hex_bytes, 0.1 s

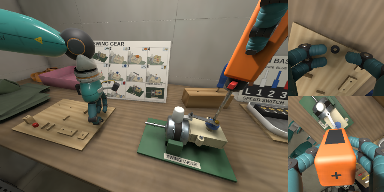R 171 6 161, -1 100 2, 80 -1 60, 35, tips 0 -26 145, 12 26 146, -12 27 146. L -161 255 264, -1 100 0, 16 0 -99, 28, tips 0 23 130, 12 -22 131, -12 -22 131. Base. Head 5 32. Camera 287, 0 53 85, 100 0 0

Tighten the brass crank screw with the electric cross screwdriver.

800800800800800800D61800800800800800800800800800800800800800800800C7A800800800800800800800800800800800800800800
